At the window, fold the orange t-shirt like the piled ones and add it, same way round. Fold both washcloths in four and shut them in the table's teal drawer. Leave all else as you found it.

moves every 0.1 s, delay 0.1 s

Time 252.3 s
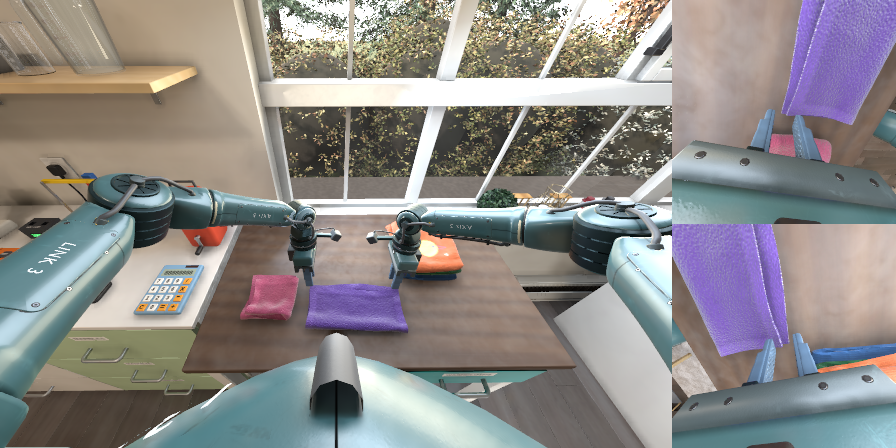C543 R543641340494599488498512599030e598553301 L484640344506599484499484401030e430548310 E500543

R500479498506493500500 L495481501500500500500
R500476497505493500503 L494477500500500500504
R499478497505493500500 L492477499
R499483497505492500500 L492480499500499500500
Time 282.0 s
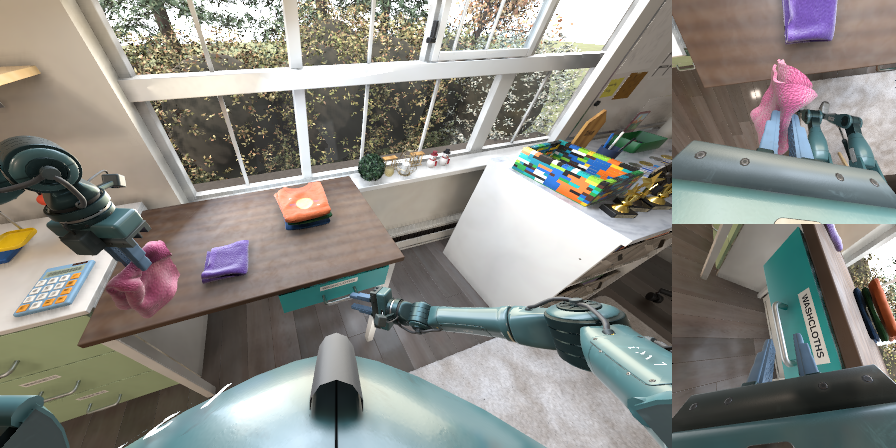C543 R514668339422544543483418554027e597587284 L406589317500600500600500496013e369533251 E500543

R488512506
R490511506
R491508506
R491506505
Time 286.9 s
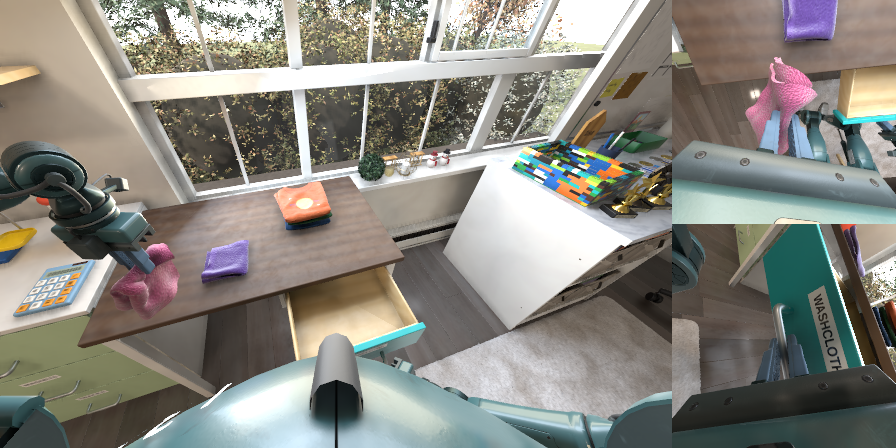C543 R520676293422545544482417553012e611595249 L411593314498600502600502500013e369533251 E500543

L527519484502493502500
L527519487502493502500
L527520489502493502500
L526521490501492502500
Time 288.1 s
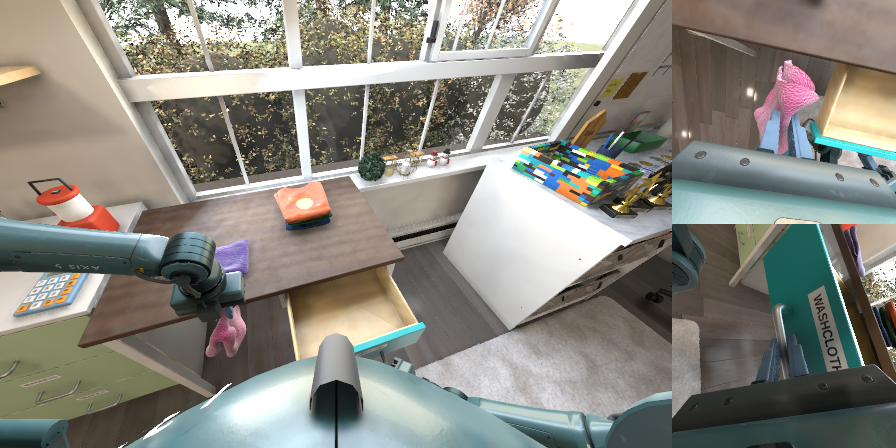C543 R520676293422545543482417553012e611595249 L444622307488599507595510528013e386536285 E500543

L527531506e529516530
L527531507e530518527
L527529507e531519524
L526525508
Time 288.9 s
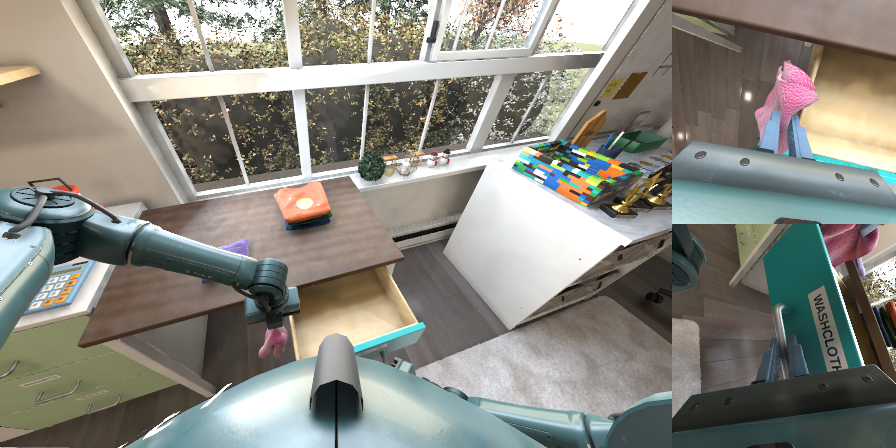C543 R520676293422545543482417553012e611595249 L466643313486599506595512529013e408549302 E500543

L521513506499500504500
L521513506499499504500
L521511506499499504500e530509508
L521510506500500504500e531508507
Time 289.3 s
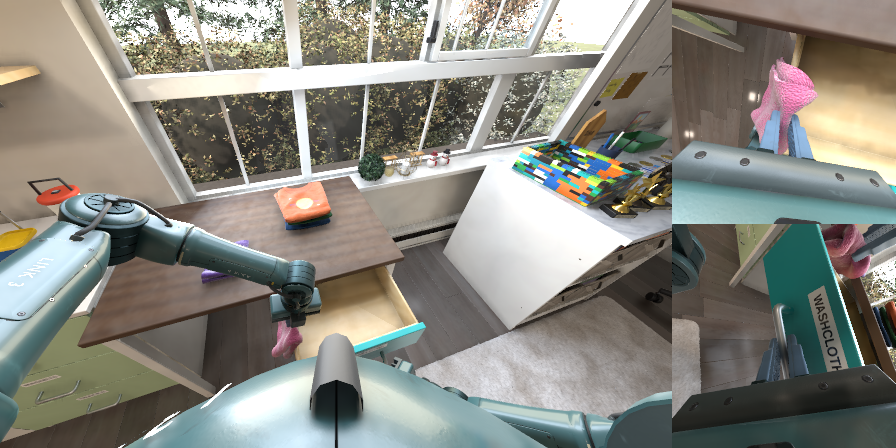C543 R520676293422545543482417553012e611595249 L476650316480598504594518529013e424556307 E500543

L520509506500500504500
L520508506499500504500
L519506506499500504500
L518504506499500504500
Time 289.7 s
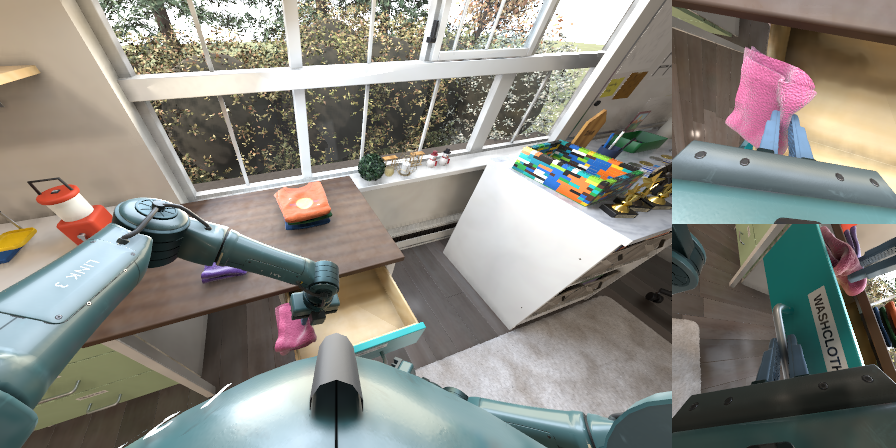C543 R520675293422545543482417553012e611595249 L485653319474597503593524528013e436560309 E500543

L517502506499500504500
L511501504
hold
hold
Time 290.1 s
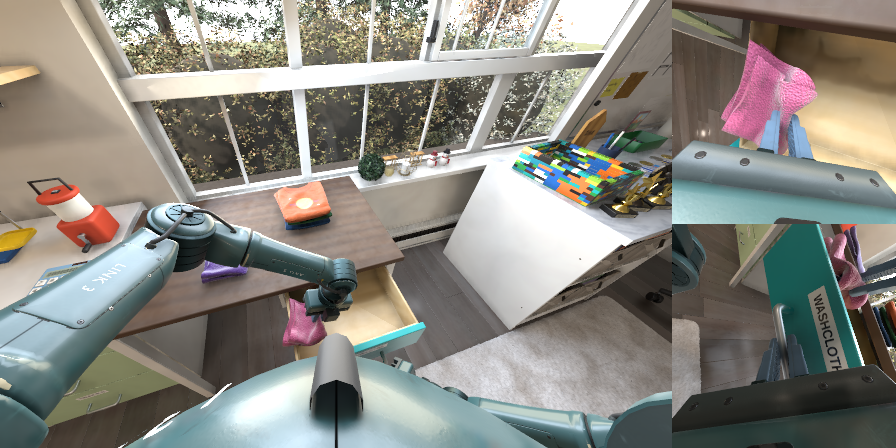C543 R520675293422545543482417553012e611595249 L490654320471596501592527528013e442561309 E500543

L499499500500499501500
hold
hold
hold
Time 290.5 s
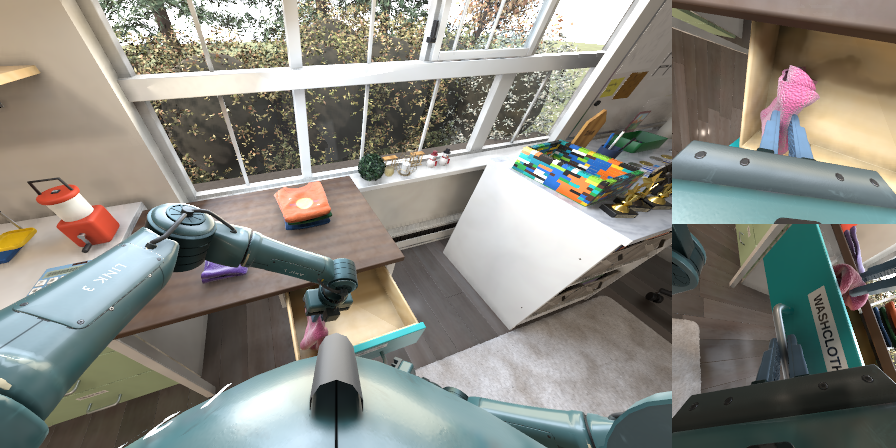C543 R520675293422545543482417553012e611595249 L490654320471596501592528529013e443561309 E500543

hold
L499500500
L498500500
hold
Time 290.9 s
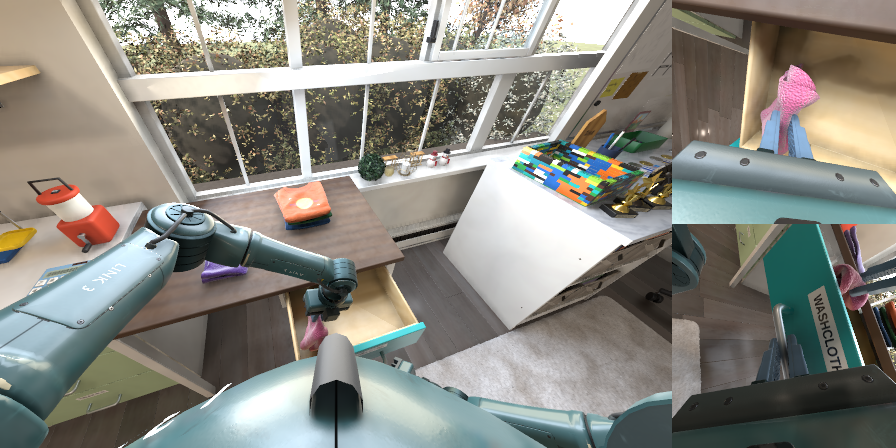C543 R520675293422545543482417553012e611595249 L489654320471596501592528529013e442561309 E500543

hold
hold
hold
hold
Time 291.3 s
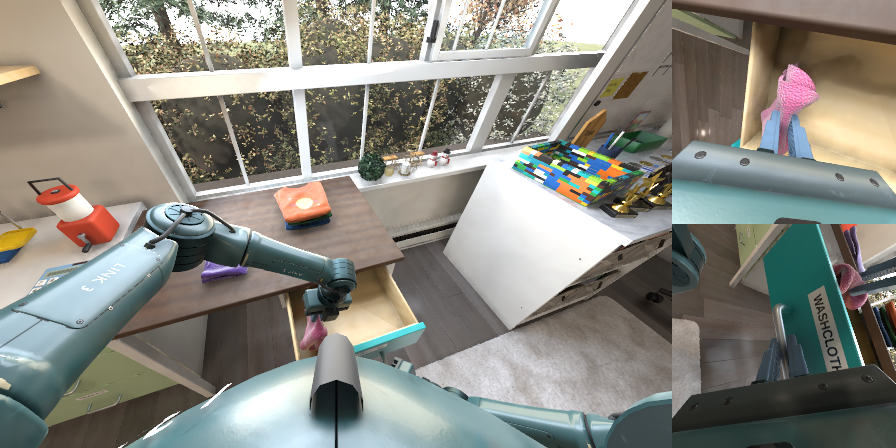C543 R520675293422545543482417553012e611595249 L489654320471596501592528529013e442561309 E500543

hold
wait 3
L501500500
L505502502500500501500
L509505503
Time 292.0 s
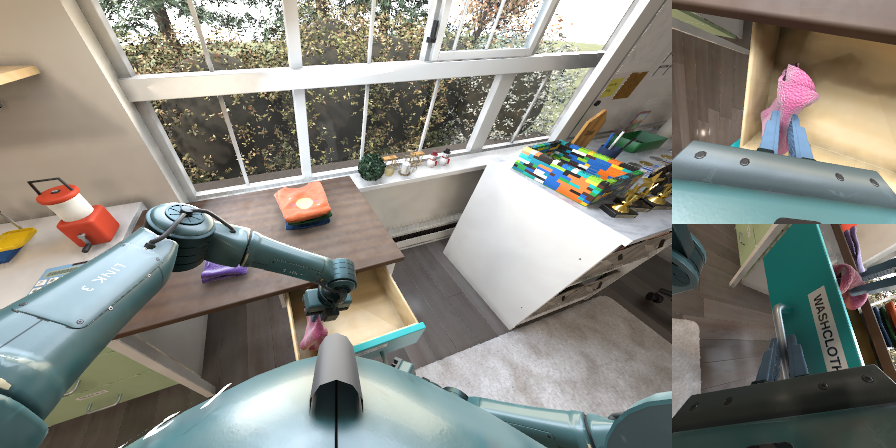C543 R520675293422545543482417553012e611595249 L490654320471596501592528529013e443562309 E500543

L511507503501500502500
L512507503
L512508504
L512509504501500501500
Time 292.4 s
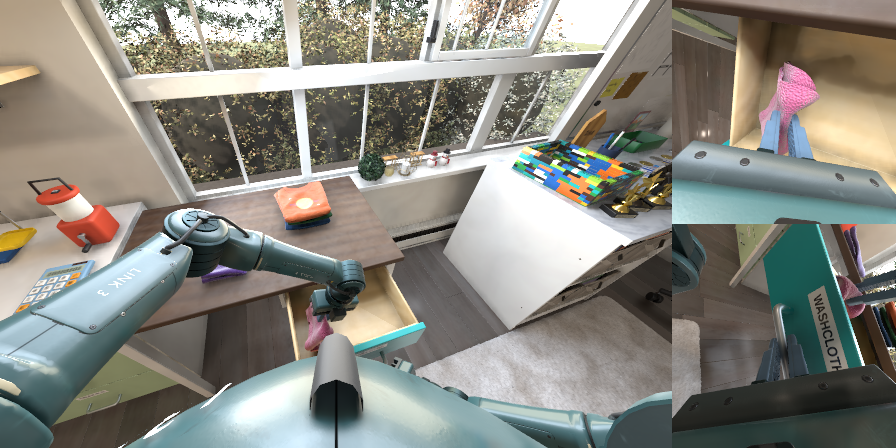C543 R520675293422545543482417553012e611595249 L494656322469595502591529529013e448564308 E500543

L513510503
L513510504
L513512504
L513513504
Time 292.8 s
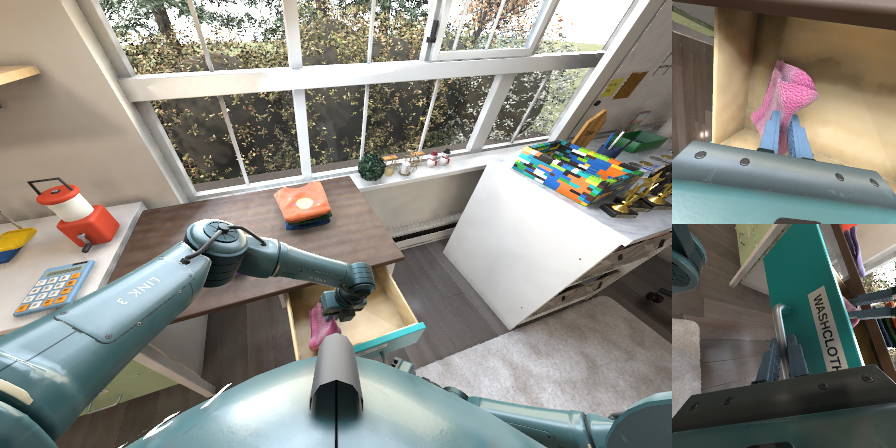C543 R520675293422545543482417553012e611595249 L500661324468595503591530529013e457569305 E500543

L512512503
L511511503
L510511503
L510510503
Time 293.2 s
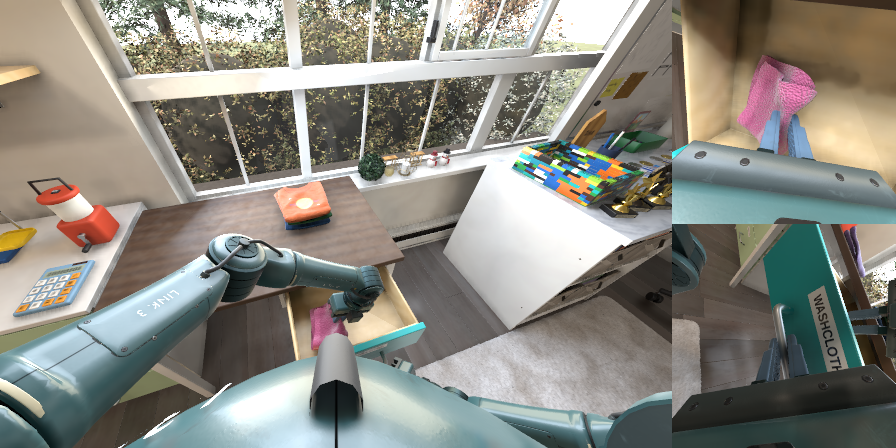C543 R520675293422545543482417553012e611595249 L505667325468595502591530529013e464574301 E500543

L509508503
L508508503
L507507502
L507507501
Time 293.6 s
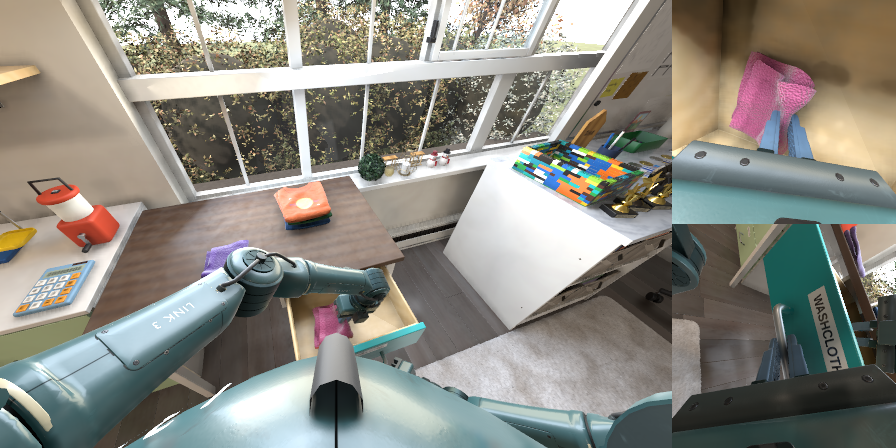C543 R520675293422545543482417553012e611595249 L509671326468595502591530529013e470577298 E500543

L506506502
L505505501e509508490
L503503501
hold
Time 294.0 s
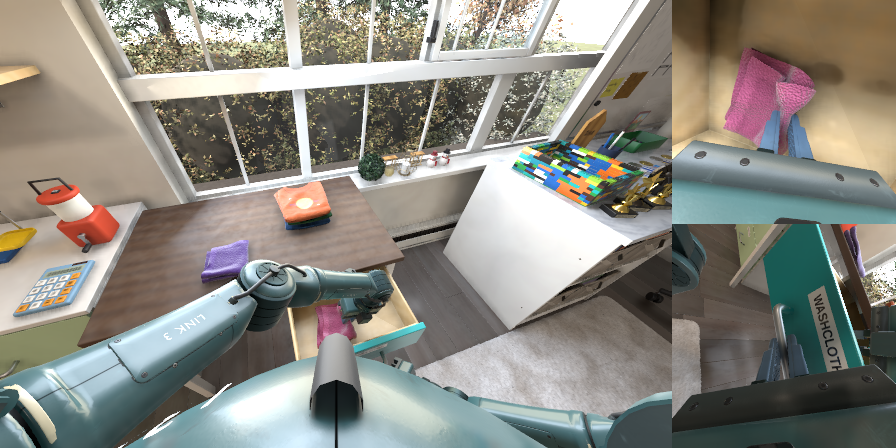C543 R520676293422545543482417553012e611595250 L511673327469595502591530529013e474580294 E500543

hold
R499501496499501501500
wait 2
L501500500500500500508
L502500500501501498510
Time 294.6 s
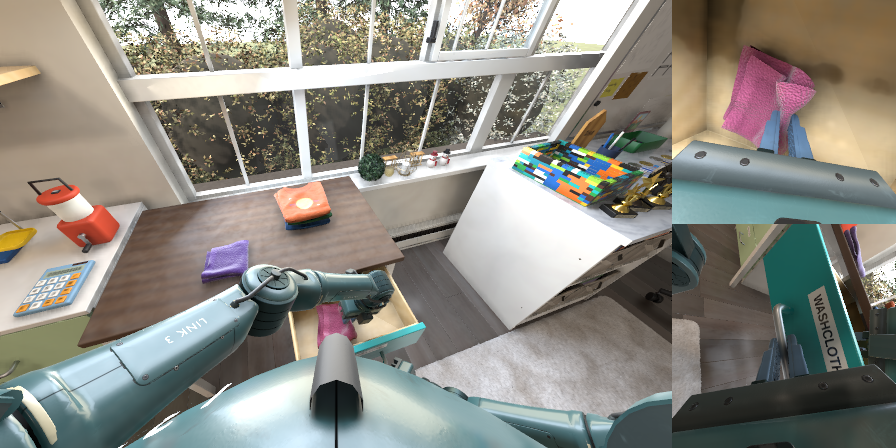C543 R520676293422545543482417553012e611595249 L511673327469595503591529529013e474580294 E500543

L504500500501501497506
L503500501501500497508
L504500501
L504500501501500498517
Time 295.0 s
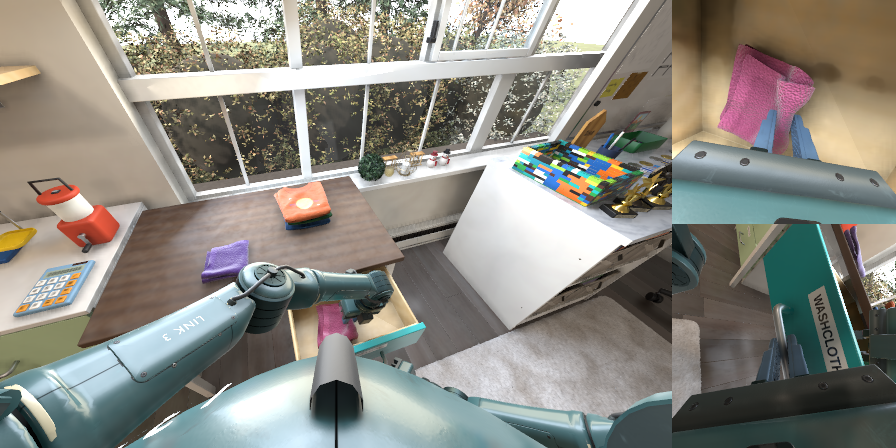C543 R520676293422545543482417553012e611595249 L512674328472596504592526529030e473580295 E500543

L505500500501500497500
L505499502501500497504
L506497502
L506496502
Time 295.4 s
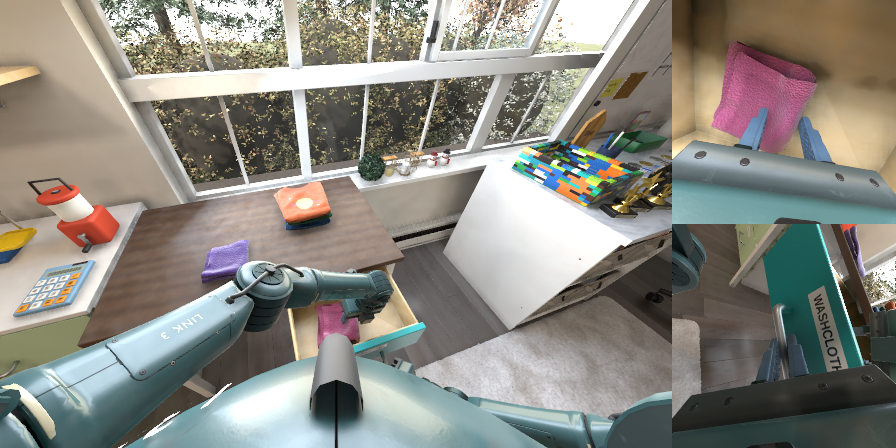C543 R520676293422545543482417553012e611595249 L514673328475597505593522529044e472579295 E500543

L506493501
L505490501
L502488501
L499486501
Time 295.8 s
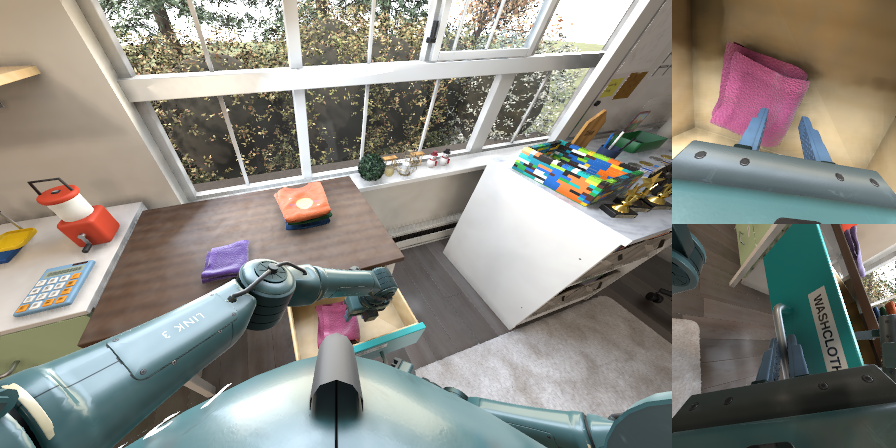C543 R520676293422545543482417553012e611595249 L517670329476597505593522529044e474578296 E500543

L499483500
L498480500
L496477499
L495474499
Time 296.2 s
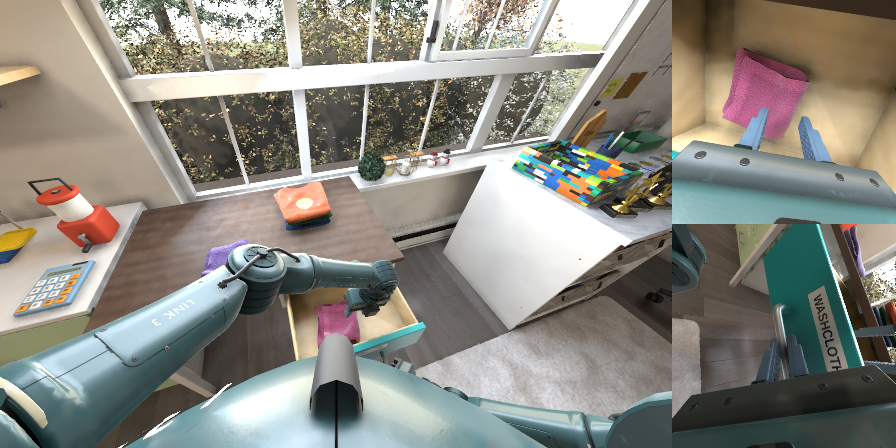C543 R520676293422545543482417553012e611595249 L516663329476597506593522529044e469573300 E500543

L494470499
L493471499
L495482499
L498494499
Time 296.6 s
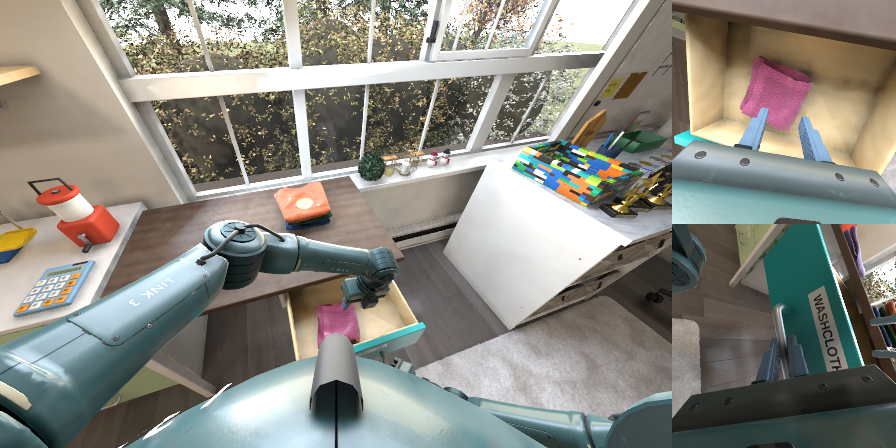C543 R520676293422545543482417553012e611595249 L514651329476597506593521529044e462566306 E500543

hold
hold
L496488502
L491477503
